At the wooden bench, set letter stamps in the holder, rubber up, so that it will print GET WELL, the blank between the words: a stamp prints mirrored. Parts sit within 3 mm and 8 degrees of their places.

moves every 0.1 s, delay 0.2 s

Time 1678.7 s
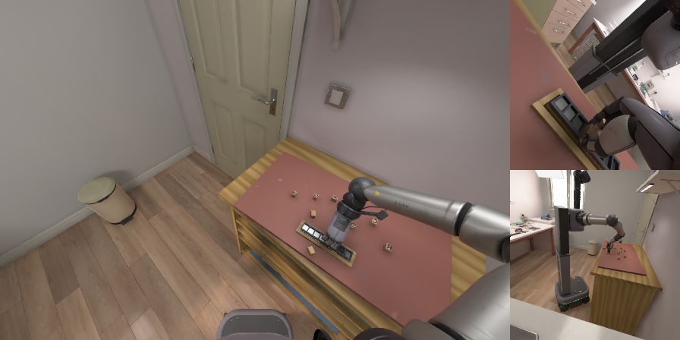C548 R558647305495600503439499420010t512523604i513555605m506537561r492534554e598566268 E500548

R500503500t500502500i500499500
Ri501498500m500500499r500500499
R499504500t501503500
Rt501502500i500498500m500500498
Rt501501500i500499500m500500499r500500499
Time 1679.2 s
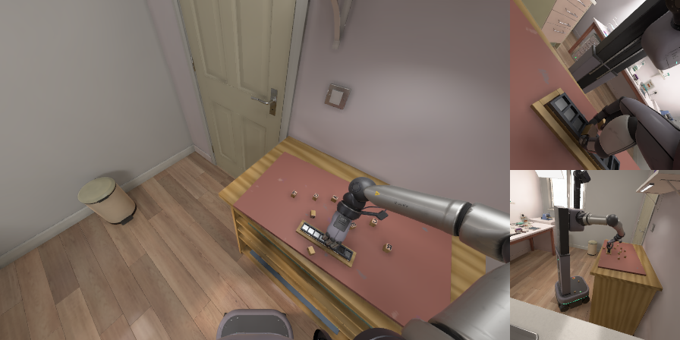C548 R558648305495600503439499420010t512523604i513554605m506537560r492534554e598566268 E500548

hold
Ri500500501m500500501
Rt501500500r500500501
hold
Ri500501500
Rm500500501
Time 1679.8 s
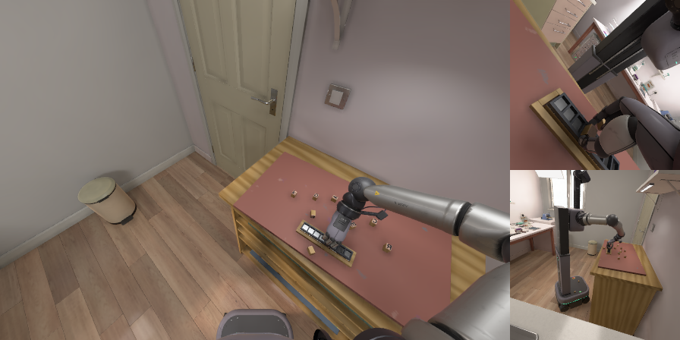C548 R558647305495600503440499420010t512522604i513553605m506537560r492534553e598566268 E500548

Rr500500501
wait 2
Rt500502500
Ri500500501r500500499
Ri500499500m500500499
hold
Ri500500501
Ri500501501
Rt501501500
Rm500500501
hold
